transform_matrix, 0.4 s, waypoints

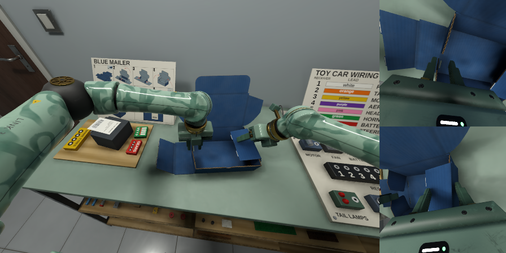R 551 -164 880, 33 42 -84, 33 -89 -31, 58. L 491 40 877, 8 1 -100, 21 -98 1, 30. Base. Head 8 46. Camera 169 11 1319, 69 10 -72, 14 -99 0
right matrix: 0.883 0.331 0.334 0.551 0.174 -0.890 0.422 -0.164 0.437 -0.314 -0.843 0.880; gripper: 0.058
left matrix: 0.975 0.208 0.083 0.491 0.208 -0.978 0.012 0.040 0.084 0.005 -0.996 0.877; gripper: 0.030
base: 0.000 0.000 0.000
head: 0.143 0.798

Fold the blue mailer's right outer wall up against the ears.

right matrix: 0.883 0.331 0.333 0.551 0.175 -0.890 0.421 -0.164 0.436 -0.313 -0.844 0.879
left matrix: 0.996 -0.084 -0.007 0.482 -0.084 -0.996 -0.004 0.042 -0.006 0.005 -1.000 0.907; gripper: 0.053
